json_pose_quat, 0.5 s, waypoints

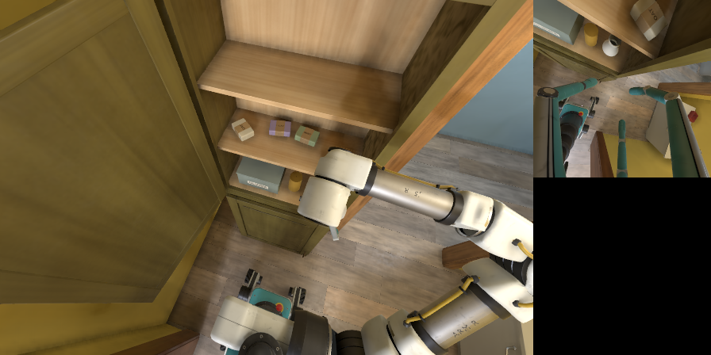R 389 -83 1161, 38 -19 -91, -11 -98 17, 83, tips 0 -61 200, 19 11 200, -53 30 199. Base. Camera 96 15 1817, 45 16 -88, 33 -94 0
{"arm": {"position": [0.389, -0.083, 1.161], "rotation": [0.093, 0.976, -0.035, 0.196], "gripper": 0.083, "thumb": [0.000, -0.061, 0.200], "index": [0.019, 0.011, 0.200], "middle": [-0.053, 0.030, 0.199]}, "base": [0.000, 0.000, 0.000]}

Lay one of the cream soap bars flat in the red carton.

{"arm": {"position": [0.527, -0.037, 1.208], "rotation": [0.240, 0.879, 0.006, 0.411], "thumb": [0.000, -0.060, 0.200], "middle": [-0.053, 0.030, 0.200]}}
